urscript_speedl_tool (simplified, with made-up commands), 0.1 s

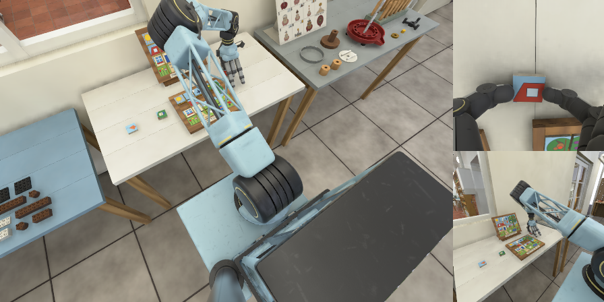R 8 791 928, 1 100 -4, 46 -4 -89, 39, tips 0 -33 158, 30 125 157, 0 30 161, -30 122 160. Camera 804, 0 89 46, 100 0 0

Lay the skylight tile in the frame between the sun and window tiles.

speedl(in_tool([0.005, 0.000, -0.001, 0.00, 0.00, 0.00]), a=5)
rq_move(214)
set_thumb([0.000, 0.000, 0.000])
set_index([0.000, -0.034, 0.029])
set_middle([0.000, -0.014, -0.004])
set_ring([0.000, -0.034, 0.034])
